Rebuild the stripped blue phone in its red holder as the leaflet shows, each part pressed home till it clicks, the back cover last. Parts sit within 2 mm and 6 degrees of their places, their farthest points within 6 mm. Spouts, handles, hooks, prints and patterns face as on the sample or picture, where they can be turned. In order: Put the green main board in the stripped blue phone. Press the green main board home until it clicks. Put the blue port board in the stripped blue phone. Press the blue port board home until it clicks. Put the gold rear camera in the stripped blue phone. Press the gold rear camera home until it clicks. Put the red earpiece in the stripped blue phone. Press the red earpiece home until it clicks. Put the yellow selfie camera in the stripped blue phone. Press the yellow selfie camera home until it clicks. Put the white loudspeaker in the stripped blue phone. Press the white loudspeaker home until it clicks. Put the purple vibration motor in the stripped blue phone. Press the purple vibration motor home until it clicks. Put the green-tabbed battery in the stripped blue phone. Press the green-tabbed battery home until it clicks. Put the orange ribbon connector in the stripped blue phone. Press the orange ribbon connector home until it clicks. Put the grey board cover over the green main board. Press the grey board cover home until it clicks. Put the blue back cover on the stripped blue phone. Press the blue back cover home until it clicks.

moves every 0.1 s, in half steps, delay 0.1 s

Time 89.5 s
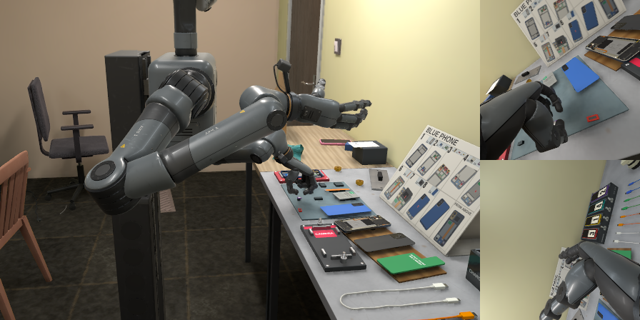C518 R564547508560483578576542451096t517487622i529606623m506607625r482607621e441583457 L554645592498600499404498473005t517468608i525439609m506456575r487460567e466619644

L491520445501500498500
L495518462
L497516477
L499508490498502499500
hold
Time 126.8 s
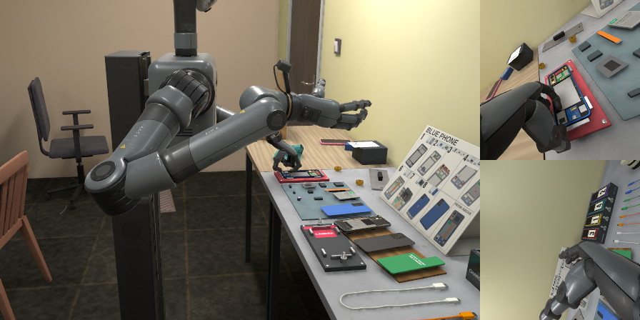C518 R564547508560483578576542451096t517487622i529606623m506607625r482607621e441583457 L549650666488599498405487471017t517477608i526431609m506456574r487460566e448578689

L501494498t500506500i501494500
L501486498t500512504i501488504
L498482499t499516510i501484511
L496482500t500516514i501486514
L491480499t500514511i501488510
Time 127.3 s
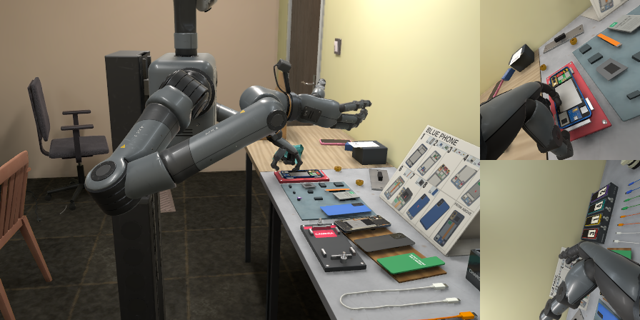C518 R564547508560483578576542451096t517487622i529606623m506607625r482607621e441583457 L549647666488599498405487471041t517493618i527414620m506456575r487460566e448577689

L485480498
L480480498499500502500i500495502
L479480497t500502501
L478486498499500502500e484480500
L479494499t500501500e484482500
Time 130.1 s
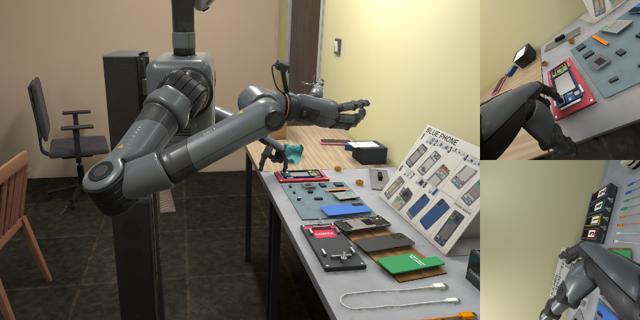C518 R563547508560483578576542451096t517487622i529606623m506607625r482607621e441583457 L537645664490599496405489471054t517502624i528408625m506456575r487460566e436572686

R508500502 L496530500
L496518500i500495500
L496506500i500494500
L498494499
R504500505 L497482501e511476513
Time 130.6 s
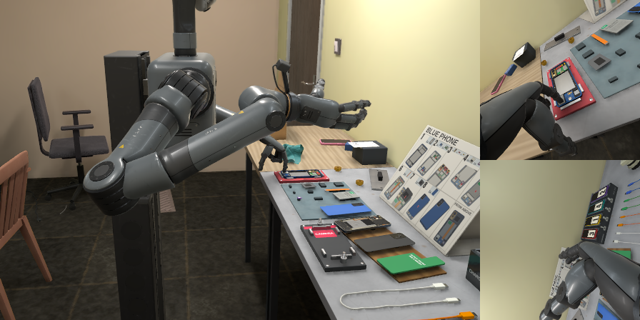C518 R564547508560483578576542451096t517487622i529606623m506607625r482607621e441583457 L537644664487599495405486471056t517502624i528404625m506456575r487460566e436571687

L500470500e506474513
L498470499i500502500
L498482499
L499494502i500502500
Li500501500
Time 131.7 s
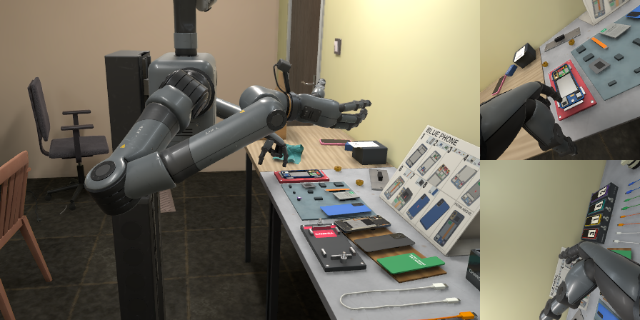C518 R564547508560483578576542451096t517487622i529606623m506607625r482607621e441583457 L536639664484599495406483471055t517502624i528405625m506456575r487460566e437567688

L504500489501508498500t500491495i499512491
L508500475501516498500t500489490i499513487
L510500464499524497500t500488485i499511486
L514500457500530496500t500489488i499510492
L515500451500532496500t500490493i499511497
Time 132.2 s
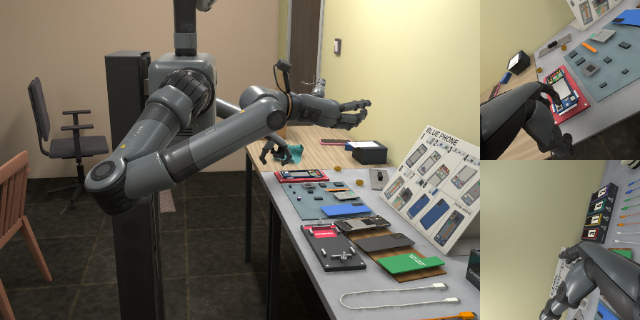C518 R564547508560483578576542451096t517487622i529606623m506607625r482607621e441583457 L538639658485599497402485485031t517487612i527422611m506456575r487460566e441567690

L516500449500534496500t500490497i499510499
L517500447499534497500t500489499i499505499
L517500447499534497500t500490500i499505500
L516500449498534496500t500499500i500502499e543490514
L516500449499536495500t501498498i499509496m500500498r500500498
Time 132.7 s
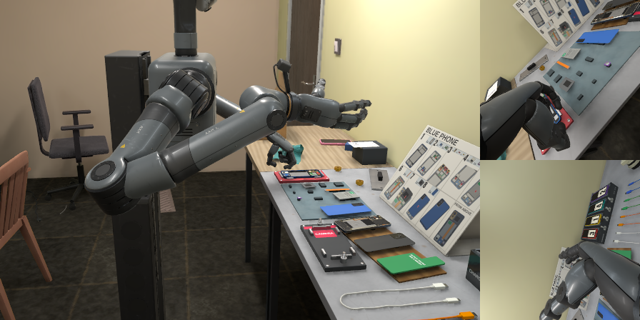C518 R564547508560483578576542451096t517487622i529606623m506607625r482607621e441583457 L543639644489599502402488517010t517472608i526434609m506456575r487460566e451565694

L516500449499536495500t500503500i500502500m500499500r500500501
L515500448498534496500t500498500m500500501r500500501
L515502448498534496500t500497500i500501501m500500501r500500501
L516504449498534496500t501489496i499510495m500500497r500500497
L516504449498534496500t501500500i500501500m500500499r500500499
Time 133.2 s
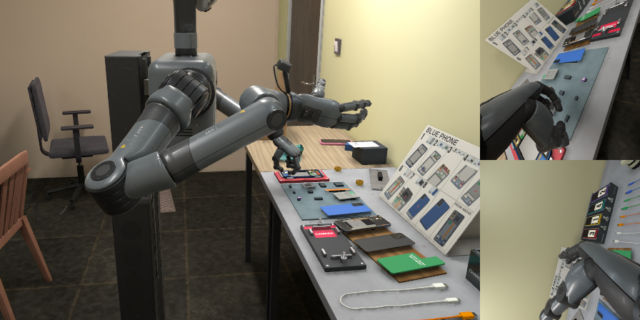C518 R564547508560483578576542451096t517487622i529606623m506607625r482607621e441583457 L547639630493600504413492548007t517470607i525439608m506456575r487460567e463567695

L516506449497534498500t500502501i501496502m500500501r500500501
L516508449497534498500
L516510449497536498500r500500501
L516512449497536498500
L515516451497534498500
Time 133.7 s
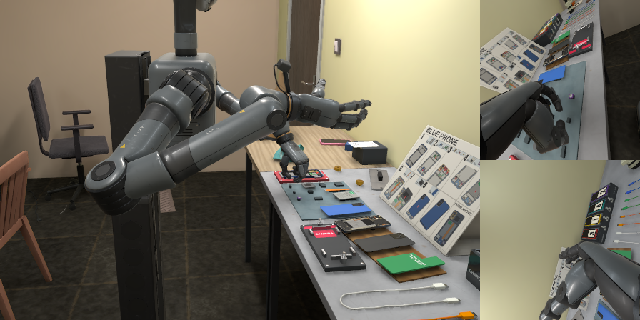C518 R564547508560483578576542451096t517487622i529606623m506607625r482607621e441583457 L552642616497600503433496575007t518470607i525437609m506456575r487460567e477573693

L515518451497532498500
L513518454497530498500
L512518461497526498500
L509516473497518498500
L505514484498512499500
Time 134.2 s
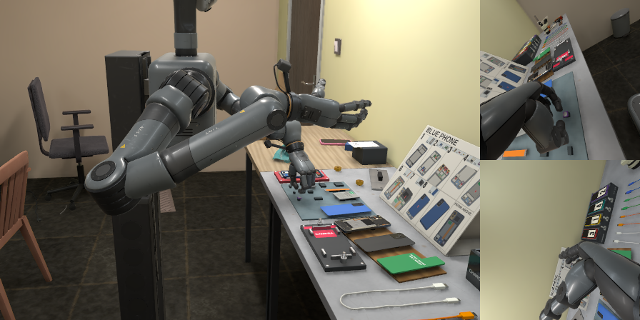C518 R564547508560483578576542451096t517487622i529606623m506607625r482607621e441583457 L556647604499600501457499590008t518471607i525437609m506456575r487460567e487580689

hold
hold
L500500500
hold
hold
hold
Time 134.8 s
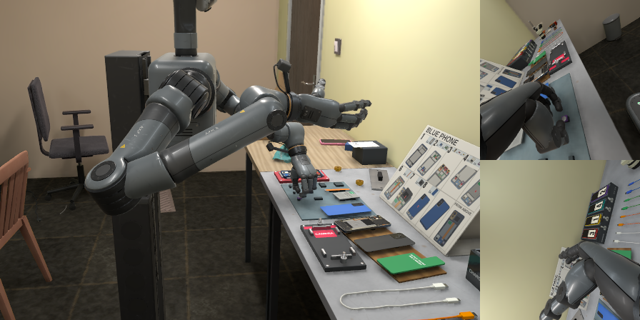C518 R564547508560483578576542451096t517487622i529606623m506607625r482607621e441583457 L556648603499600500460500592008t518471607i525437609m506456575r487460567e488581688

L500508500
L500516500501500498500
L500516500
L500510500
hold
hold
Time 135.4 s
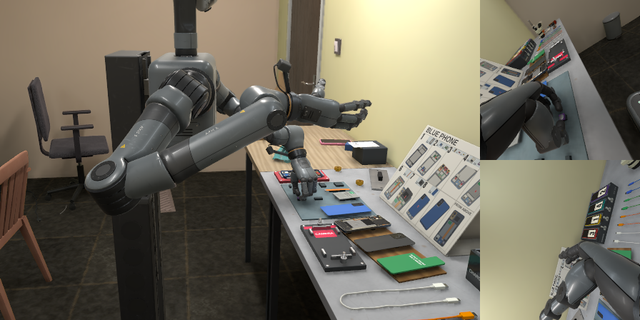C518 R564547508560483578576542451096t517487622i529606623m506607625r482607621e441583457 L556651603500600501460500592008t518471607i525437609m506456575r487460567e488583688

Lt500497500i500503500
Lt500495500i500505500
hold
Li500505500
Lt500498500i500505500
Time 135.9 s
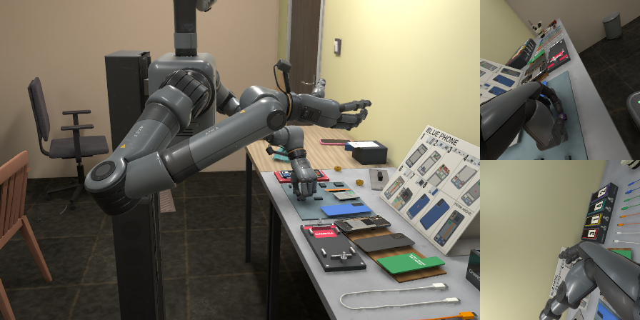C518 R564547508560483578576542451096t517487622i529606623m506607625r482607621e441583457 L556651603500600501460500592001t518466607i525442609m506456575r487460567e488582688

Lt500502500i500501500
Lt500499499i500502498m500500498r500500498
Lt500498498i500502497m500500497r500500497
Lt501495498i500504498r500500497
Lm500500497r500500497
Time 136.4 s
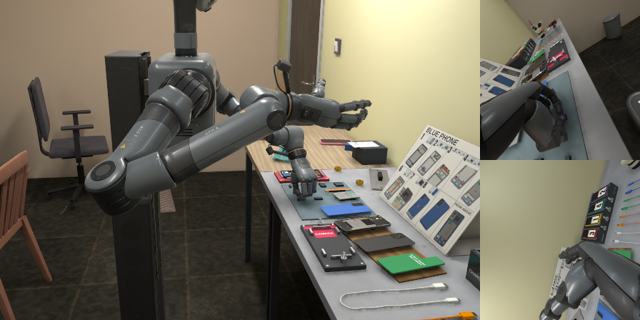C518 R564547508560483578576542451096t517487622i529606623m506607625r482607621e441583457 L556651603500600501460500592001t517467607i525443608m506456572r487460564e488582688

Lm500500497r500500497
Lt501497499m500500497r500500497
Lm500500497r500500497
L500500500
L500492500m500500497r500499498
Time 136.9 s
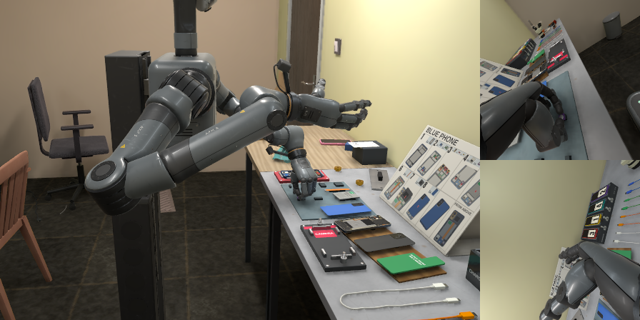C518 R564547508560483578576542451096t517487622i529606623m506607625r482607621e441583457 L556651603500600501460500592001t517467607i525443609m506456568r487460560e488582688

L499484502
L499476509498500499500
L499470521
L495472544496502500500
L494476564493502500500
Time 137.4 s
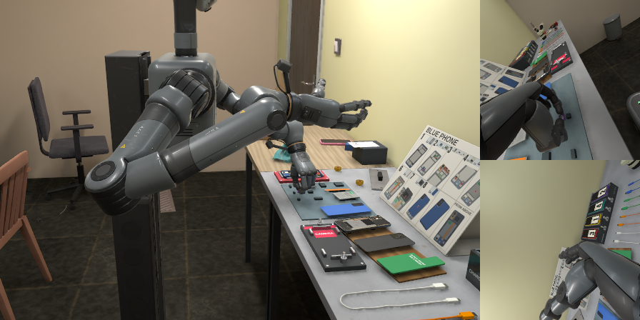C518 R564547508560483578576542451096t517487622i529606623m506607625r482607621e441583457 L556645608501600499460501592001t517467607i525444609m506456566r487459559e486575692

L494484580493500500500
L492490591493500500500
L492496595493502500500
L492502595493502500500
L493508594493502500500
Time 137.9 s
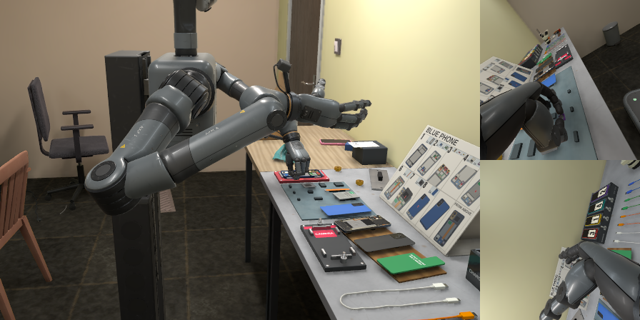C518 R564547508560483578576542451096t517487622i529606623m506607625r482607621e441583457 L554643632501600492461508592001t517467607i525444609m506456566r487459559e478556697

L492512591493502500500
R500500500 L492514584493502500500
L492516572
L495516551497500501500
L496514530497500501500
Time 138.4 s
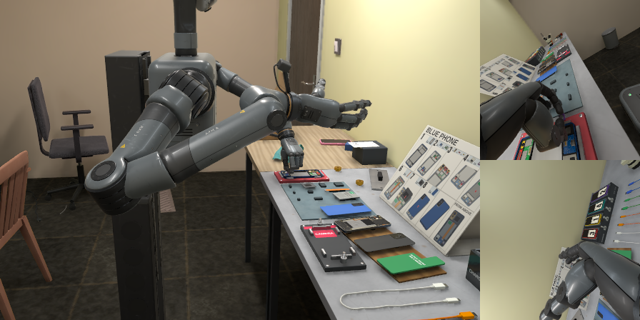C518 R564547508560483578576542451096t517487622i529606623m506607625r482607621e441583457 L552646652501599486462513592001t517467607i525444609m506456566r487459559e473554698

L497510512
hold
L500500500
hold
hold
L501506498503512499500
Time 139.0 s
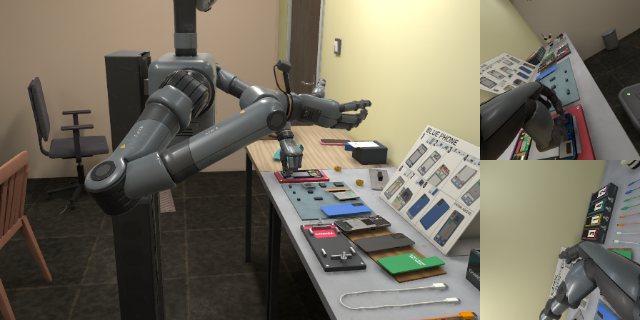C518 R564547508560483578576542451096t517487622i529606623m506607625r482607621e441583457 L552648654501599486462514592001t517467607i525444609m506456566r487459559e472556698

L502512497505522499500
L502512497504516498500
L501508498
hold
hold
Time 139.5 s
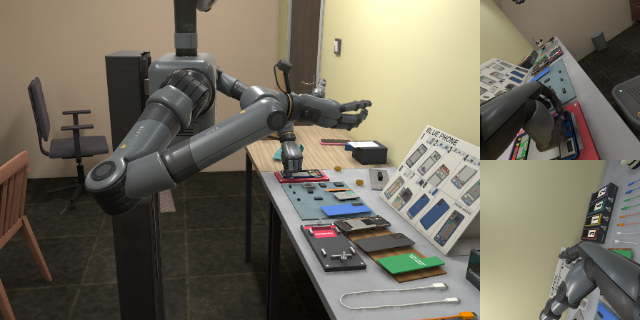C518 R564547508560483578576542451096t517487622i529606623m506607625r482607621e441583457 L552650653501599488472512595001t517467607i525444609m506456566r487459559e474560697

L500500500
hold
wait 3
Lt500498499i500502499
Lt500501500i500501500
Li500499500
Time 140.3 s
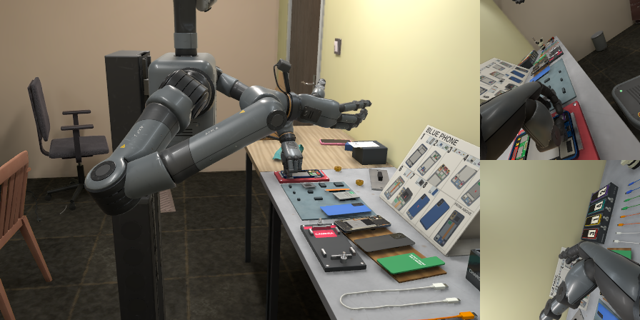C518 R564547508560483578576542451096t517487622i529606623m506607625r482607621e441583457 L552650653501599488472512595001t517467607i525444609m506456566r487459559e474560697

Lt500502500i500498500
Lt500503500i500496500
Lt500504500i501494500m500500503r500501503
Lt500502500m500500506r500501505
Lm500500506r500501506
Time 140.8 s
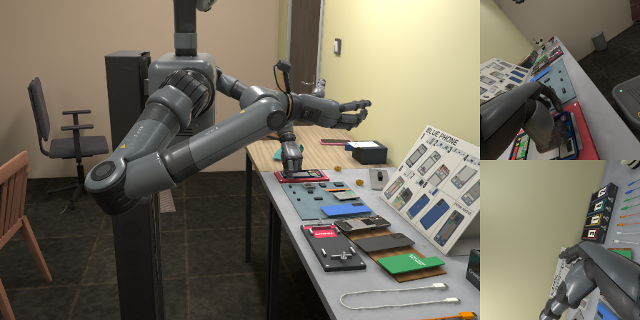C518 R564547508560483578576542451096t517487622i529606623m506607625r482607621e441583457 L552650653501599488472512595007t517471607i525438609m506456569r487460561e474560697

Lm500500505r500500505
L500498500m500500503
Lm500500502
Lr500500501
L500496500t500506501i501494500m500500501
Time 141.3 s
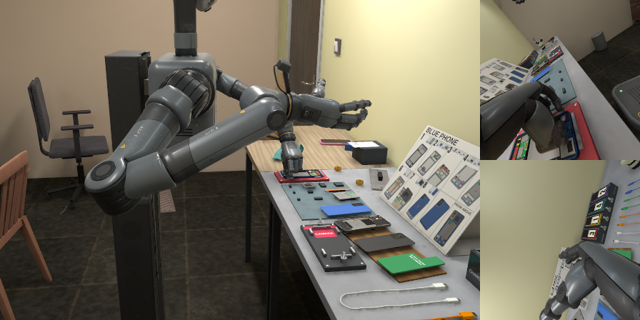C518 R564547508560483578576542451096t517487622i529606623m506607625r482607621e441583457 L552650653501599488472512595008t517471607i525437609m506456574r487460566e474559697

L500488500t500511500i501489500
L500482500t500513503i501484503
L499482502502500501500t500517509i501483510
L499482506506500501500t500516514i501483515
L498480511508500502500t500516512i501485511
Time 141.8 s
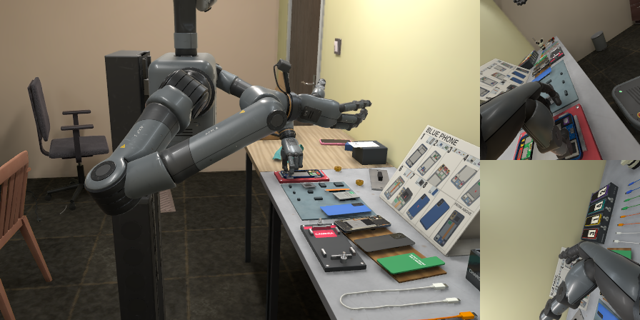C518 R564547508560483578576542451096t517487622i529606623m506607625r482607621e441583457 L552646654500599490472510595040t517491617i527414620m506456575r487460567e474555698

L499480513508500502500
L498482515508500502500
L498486515509500501500t500502501i500499501
L498492515511500502500t500502500
L498498515510500503500
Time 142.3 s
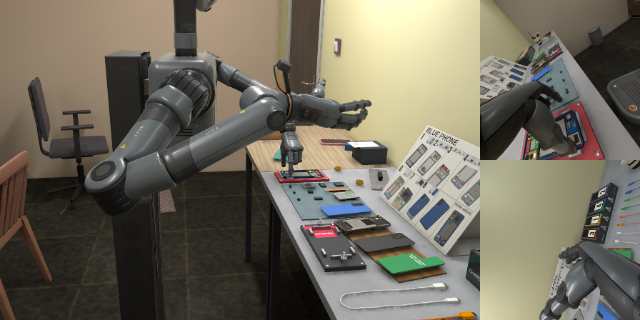C518 R564547508560483578576542451096t517487622i529606623m506607625r482607621e441583457 L551642658498600499472501596055t517501624i528405625m506456575r487460567e474549698

L499500513508500502500
L498500515509500501500
L496500514511500502500
L496500514510500503500
L499500513508500502500
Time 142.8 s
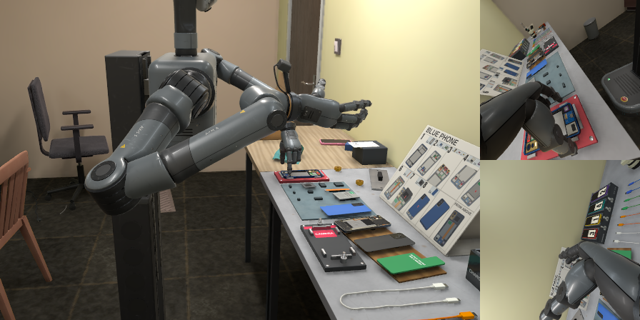C518 R564547508560483578576542451096t517487622i529606623m506607625r482607621e441583457 L550642663496600507472492596055t517502623i528405625m506456575r487460567e474546698

L499500513509500501500
L496500514511500502500
L497500512508500502500
L498500508506500501500
L500500504
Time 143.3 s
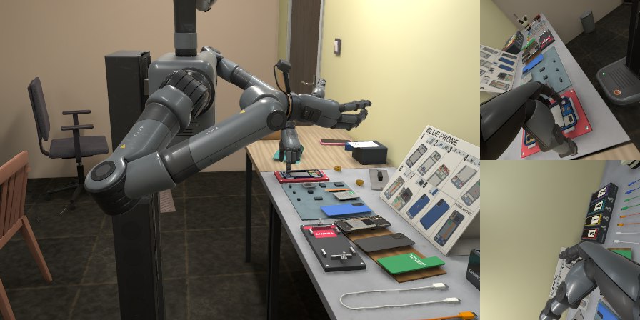C518 R564547508560483578576542451096t517487622i529606623m506607625r482607621e441583457 L550642666495599515472484595055t517502623i528405625m506456575r487460567e475545698

hold
hold
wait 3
L500506500
L497512501
L497512501
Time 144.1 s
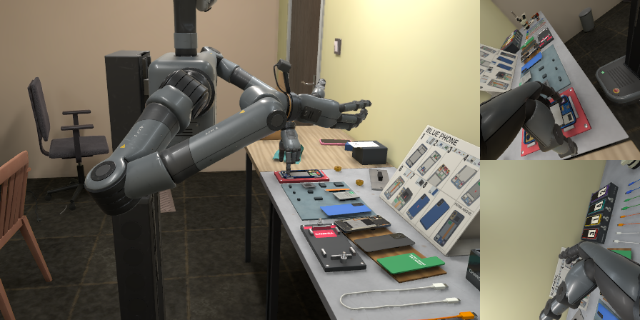C518 R564547508560483578576542451096t517487622i529606623m506607625r482607621e441583457 L550643666495599515472484595055t517502623i528405625m506456575r487460567e475545698

L500512500
L500514500
L500520500
L499528502499500502500e506516501
L498534503e508520498
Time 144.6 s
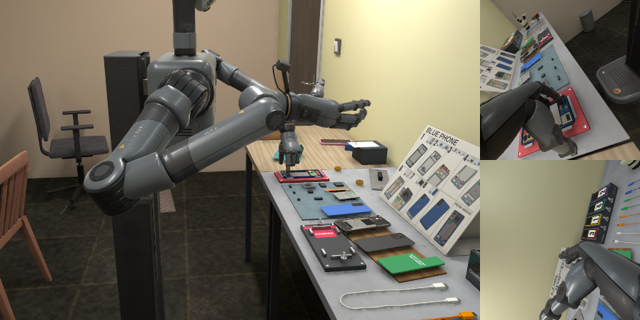C518 R563546508560483578576542451096t517487622i529606623m506607625r482607621e441583457 L550645666496599513472487595054t517502623i528408626m506456575r487460567e475548698

L497536505i500497499
L496538507
Li501494499
L498532508
L496520507i501493500
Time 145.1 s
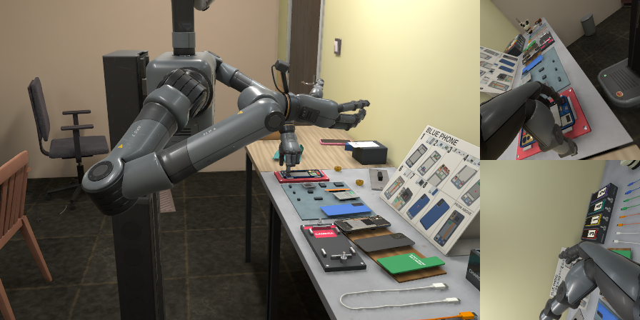C518 R563547508560483578576542451096t517487622i529606623m506607625r482607621e441583457 L550645666496599510473490596054t517502623i528409625m506456575r487460567e475549698

L496506507i501492500
L497494505
L499482502i501494499
L498472499i500499500
L498470499i500503500
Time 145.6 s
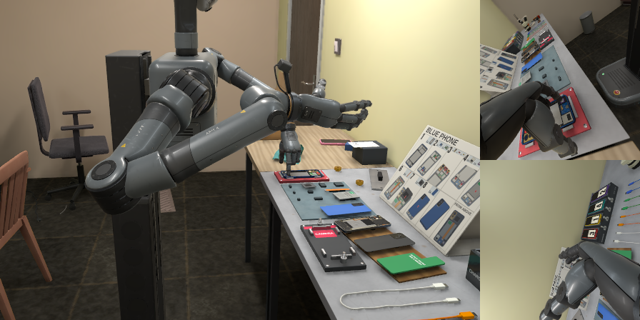C518 R564547508560483578576542451096t517487622i529606623m506607625r482607621e441583457 L550642666494599514472485595057t517502623i528401624m506456575r487460567e475544698

L498482499i500504500
L499494502i500503500
hold
hold
hold
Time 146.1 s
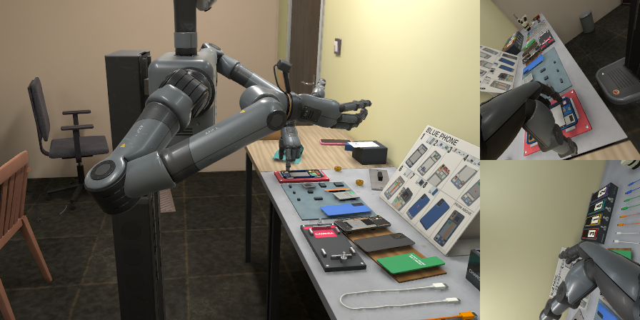C518 R564547508560483578576542451096t517487622i529606623m506607625r482607621e441583457 L550639667494599514472485595055t517502623i528405625m506456575r487460567e475541698

hold
Lm500500501
Lt500503500i500497500m500499511
Lt500506500i501493500m500485534
Lt500509499i501491499m500463545
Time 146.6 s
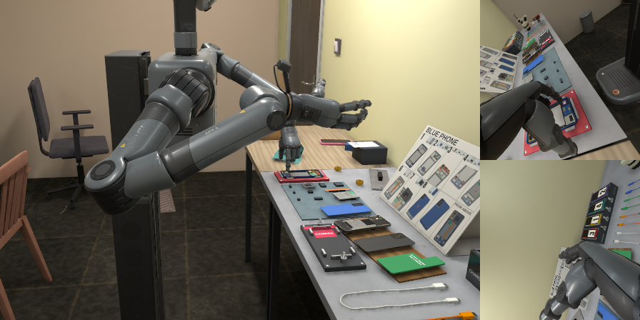C518 R564547508560483578576542451096t517487622i529606623m506607625r482607621e441583457 L549639667494599514472485595061t517506623i528401625m506455589r487460567e475542698

Lt500507499i501493499m500442536
Lt500504499m500456516
Lm500474501
Lm500488499
hold
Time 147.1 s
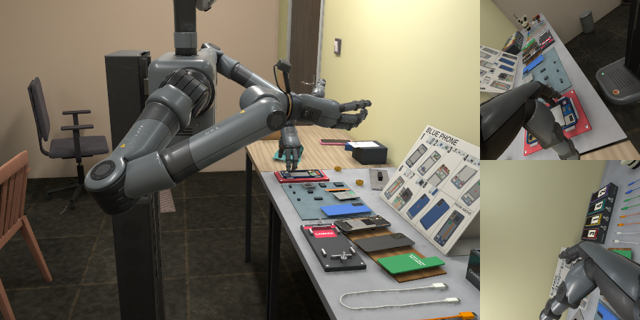C518 R564547508560483578576542451096t517487622i529606623m506607625r482607621e441583457 L549639667494599514472485595096t516513622i529394623m506396624r487460567e475542698

L505500496500496500500t500496501i500504501m500505500
L510500487500490500500m500505500
L521500473498480499500t500496501i499505501m500505500
L536500456497468498500t500494501
L548500443495456497500t500489502i500505501m500503500r500500499
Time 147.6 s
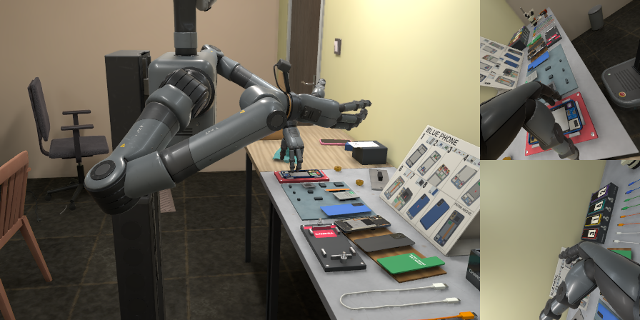C518 R564547508560483578576542451096t517487622i529606623m506607625r482607621e441583457 L554640661493599512458486590091t517507623i528400625m506399625r487460567e476545698

L557500432496448495500t500497501i500501500m500501500r500499500
L561500425496444495500t500494501i500503500m500504500r500500499
L562500420494442494500t500504499i500500499m500501500r500500501
L560500419495440492500t500503499
L561502422495440492500m500499500
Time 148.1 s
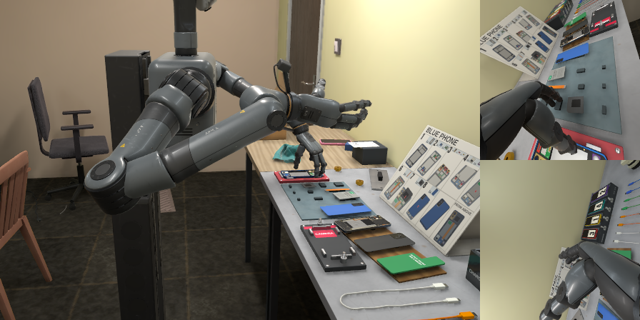C518 R564547508560483578576542451096t517487622i529606623m506607625r482607621e441583457 L570640641492600505418491557084t517503624i528403625m506402625r487460567e481562696

L562504423498442492500i500499500
L562508423500440493500
L562508423500440493500
L561512422500440493500
L557514424501444491500
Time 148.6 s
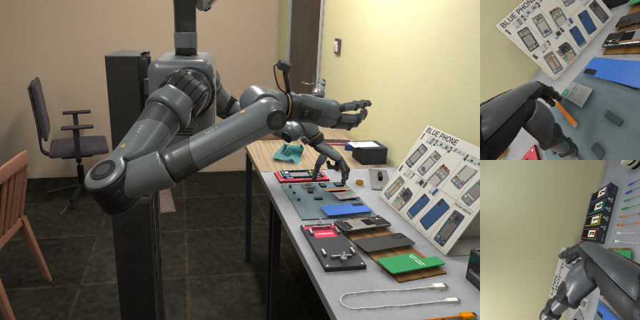C518 R564547508560483578576542451096t517487622i529606623m506607625r482607621e441583457 L587641619497600500400497505087t517505624i528402624m506402625r487460567e494592679

L550516432501450494500
L538516448502462497500
L525516466502474497500
L513512482502486497500
hold
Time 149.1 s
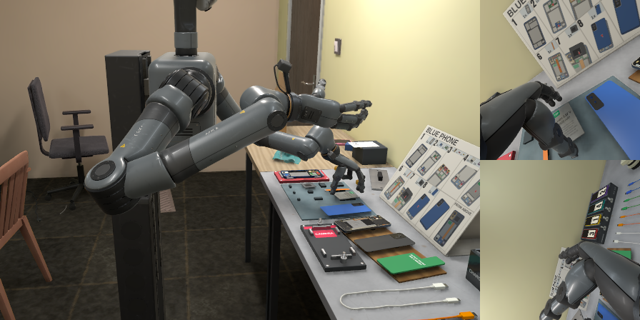C518 R564547508560483578576542451096t517487622i529606623m506607625r482607621e441583457 L597645607501600501404502473087t517505624i528402624m506402625r487460567e505602661

L500502500
hold
hold
hold
L499508502
L497516501499500502500
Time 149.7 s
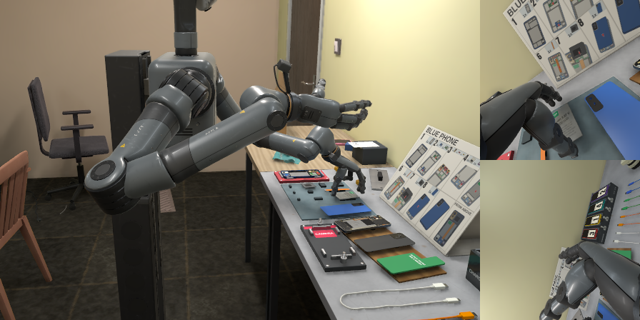C518 R564547508560483578576542451096t517487622i529606623m506607625r482607621e441583457 L597646607502600501404502473087t517505624i528402624m506402625r487460567e505603661

L497516501
L499512502
L500506500
hold
hold
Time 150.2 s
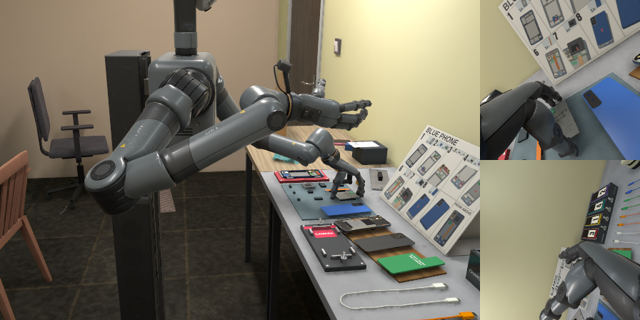C518 R564547508560483578576542451096t517487622i529606623m506607625r482607621e441583457 L597648607501600500404501473087t517505624i528402624m506402625r487460567e504603660

Lt500497500i500504500m500503500
Lt500495500i499506500m500505500
Li499506500m500505500
Lt500496500i499506500m500505500
Lt500496500i499506500m500505500
Lt500498500i500501500m500505500
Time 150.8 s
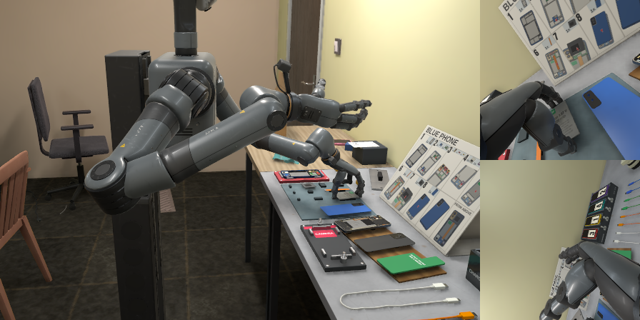C518 R564547508560483578576542451096t517487622i529606623m506607625r482607621e441583457 L597648607501600500404501473074t517500624i528410624m506409625r487460567e504603660

Lt500499500i500501500m500501500
Lt500494501i500504501m500501500r500500499
Lt501488501i500506501m500504500r500500497
Lt501485501i499508501m500506500
Li499508500r500500497
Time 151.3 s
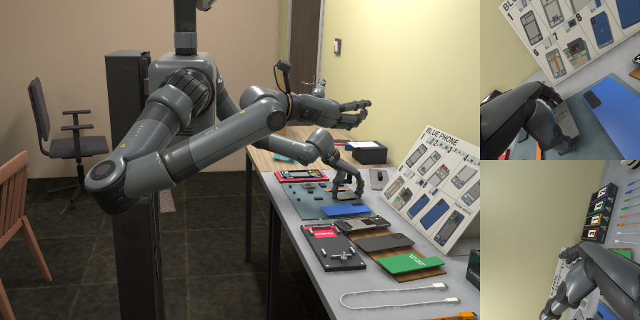C518 R564547508560483578576542451096t517487622i529606623m506607625r482607621e441583457 L597648607501600500404501473072t517498624i527410625m506410625r487460565e504603660

Lr500500497
Lr500500497
Lr500500497
hold
Lr500500497
L500492500
